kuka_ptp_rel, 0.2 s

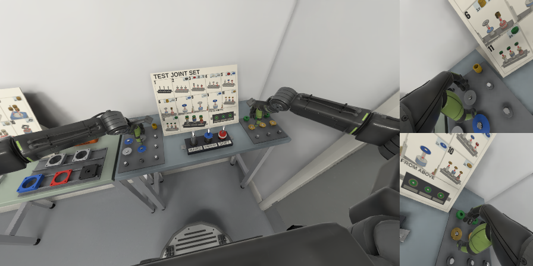R joints 82 67 -90 99 56 -58 53, 544 -373 870, 0 -1 -100, 98 -18 0, 46, tips 15 16 124, 23 77 125, 6 78 125, -10 40 66, -21 39 60. L joints 84 45 -99 100 48 -62 73, 562 195 835, 0 -1 -100, -100 -7 0, 50, tips 15 -14 125, 24 -79 126, 7 -80 126, -10 -40 66, -21 -39 59. Torso joints 364. Base. Head -10 48. Camera 100 -14 1331, 66 -12 -75, -17 -98 0

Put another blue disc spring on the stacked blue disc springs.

R: GRIP(46.6)
L: PTP_REL {A1 -0.76, A2 -0.29, A3 -0.13, A4 -0.42, A5 -0.79, A6 0.45, A7 0.42}
